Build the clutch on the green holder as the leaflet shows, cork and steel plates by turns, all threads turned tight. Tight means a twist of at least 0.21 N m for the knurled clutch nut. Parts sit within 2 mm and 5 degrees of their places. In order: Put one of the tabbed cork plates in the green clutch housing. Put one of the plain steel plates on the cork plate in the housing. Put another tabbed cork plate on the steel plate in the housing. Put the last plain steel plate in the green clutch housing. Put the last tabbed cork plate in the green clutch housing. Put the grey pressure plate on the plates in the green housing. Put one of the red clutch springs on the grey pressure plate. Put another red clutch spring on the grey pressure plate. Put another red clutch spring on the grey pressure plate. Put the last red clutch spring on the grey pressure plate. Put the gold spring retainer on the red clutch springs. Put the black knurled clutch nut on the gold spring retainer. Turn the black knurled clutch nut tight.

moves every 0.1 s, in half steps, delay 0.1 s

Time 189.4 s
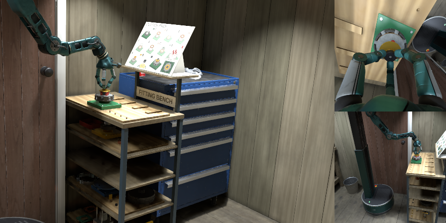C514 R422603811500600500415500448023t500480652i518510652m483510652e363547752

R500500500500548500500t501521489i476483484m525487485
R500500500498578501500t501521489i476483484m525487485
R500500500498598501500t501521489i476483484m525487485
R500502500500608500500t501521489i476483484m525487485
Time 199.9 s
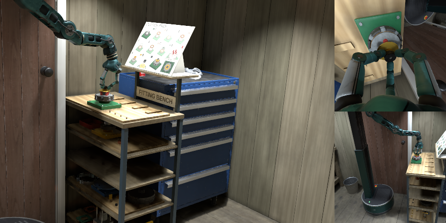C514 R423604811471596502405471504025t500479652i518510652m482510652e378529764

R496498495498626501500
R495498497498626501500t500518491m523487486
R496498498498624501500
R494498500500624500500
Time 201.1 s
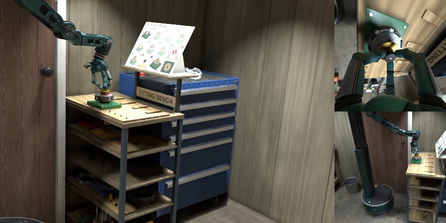C514 R422605811527596511588471538023t500480651i517510651m483510651e378529765

R501498504503626500500
R502498506503626500500
R504498505502626499500
R504498505502624499500
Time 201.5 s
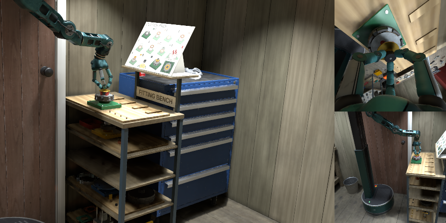C514 R422605811525596486585471455023t500480651i517510651m483510651e378529765

R505498503502626499500
R504498502500626500500i477486485m523486485
R506498500499624498500
R504498499499618498500
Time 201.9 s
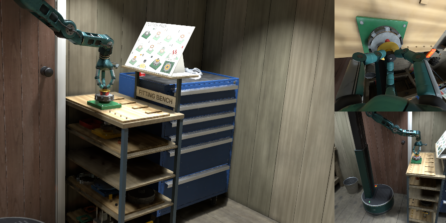C514 R422605812505596471518471406023t500480651i517510651m483510651e379528765

R504498499500604497500
R503498500500566497500
Rt500515493i480487488m520487488
Rt500512495i484490491m515490491
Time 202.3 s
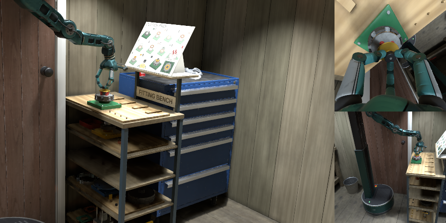C514 R422605811485596475453471417023t500480651i517510651m483510651e378528765

Rt500513494i483489490m516489490
R500498500500498500500t500511495i486491492m514491492
R498498501500492500500t500504499i495497498m505497498
R498498501500478500500t500499500i501500500m499500500
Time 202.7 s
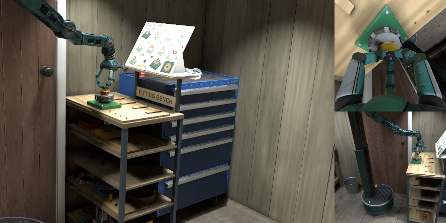C514 R422605811486596475452471417024t500480651i518510652m482510652e378529765

R497498500498438501500
R494498500498400501500t500498500i501501500m499501500
R494500500498380501500t500498499i501501499m499501499
R493502498500374500500t500498499i502501499m498501499
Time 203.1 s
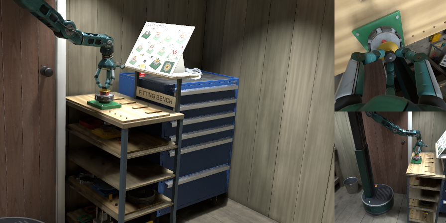C514 R422604812500596470498470405029t500477652i520511652m480512652e378529765

R495500497501374502500
R495500497500374503500i503502500m498501500
R497500497498374501500t500499501i502501501m498501501
R499500496500374500500t500498501i502501501
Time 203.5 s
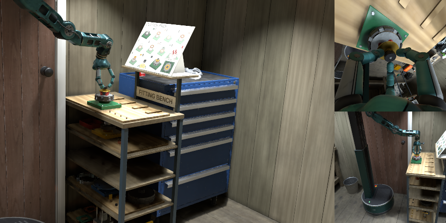C514 R422604811523596481574470439034t500475651i522513651m478513651e378529765

R499500496500374500500t500498501m498501501
R500500494498376501500
R500500494498376501500
R502498496498376501500i501501500
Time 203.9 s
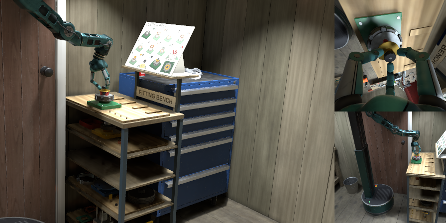C514 R422605811529595506593470520037t500473652i523513652m476514652e377530764

R502500496500376500500
R503500497500374500500
R503500497498374501500t500499500
R504498502499374498500
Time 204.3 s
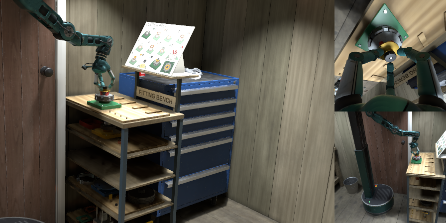C514 R422605811513595527543470585038t500473652i524514652m476514652e377531764

R504500502499376498500
R503502500500374500500
R504500502500374500500
R503500503499376498500
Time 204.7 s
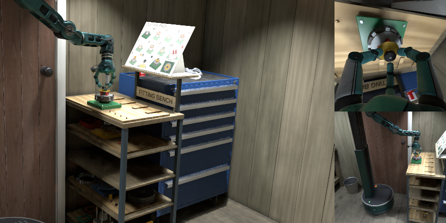C514 R423604811487595527461470587039t500472652i524514652m476514652e378529764

R501500504499376498500
R501500504500374500500
R501500504500374500500
R501498504502376499500
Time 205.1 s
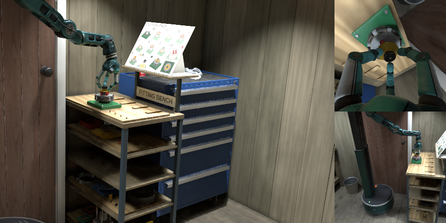C514 R422604811471595507408470523039t500472652i524514652m476514652e379528765

R500500506502382499500
R500500503502396499500
R500500503502434499500
hold
